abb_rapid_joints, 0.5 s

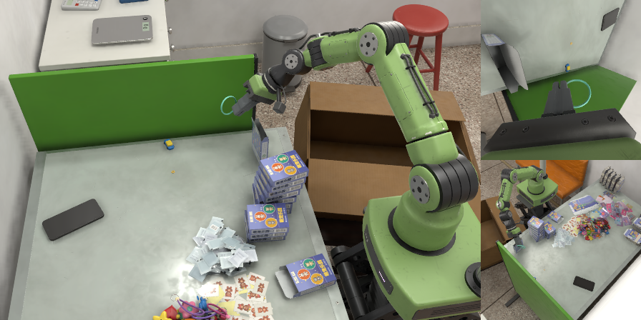R joints 78 54 17 84 -24 19 15, 373 -456 924, 67 -11 -73, 72 34 61, 2. Torso joints 196. Camera 545 588 1836, -12 -68 -73, -99 16 1
MoveAbsJ [78.3,53.8,17.3,83.9,-24.1,19.0,15.0], vmax, fine, tool0;
g_MoveTo 2.2;
Set_torso [195.9];

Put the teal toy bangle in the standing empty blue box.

MoveAbsJ [80.3,53.1,8.0,79.3,-38.2,29.3,-22.8], vmax, fine, tool0;
g_MoveTo 0.5;
